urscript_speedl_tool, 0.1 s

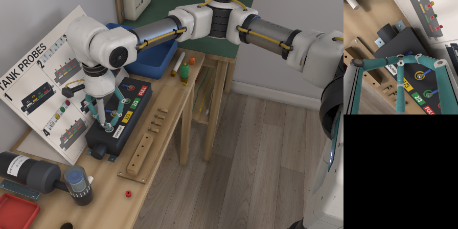R -176 661 569, 0 100 0, -9 0 100, 9, tips 0 -11 199, 10 5 199, -10 5 199. Base. Camera 741, 1 73 68, 100 -1 0

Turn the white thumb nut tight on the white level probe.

speedl(in_tool([-0.008, 0.003, 0.002, 0.01, 0.00, 1.10]), a=5)
rq_move(255)
set_thumb([0.000, 0.000, 0.000])
set_index([0.000, 0.000, 0.000])
set_middle([0.000, 0.000, 0.000])
set_base([0.000, 0.000, 0.00])
